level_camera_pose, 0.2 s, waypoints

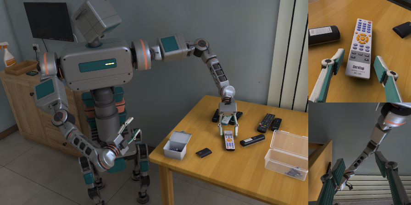R -169 778 1246, 48 -16 86, -36 -93 3, 66. L 347 898 1299, -12 58 -81, -99 0 15, 66. Camera 923, -3 46 89, 100 8 0
R458694562548484586464407503066 L587724575488558419401500515066

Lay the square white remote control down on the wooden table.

R458694562549485586464407503066 L587718576488558419401500515066
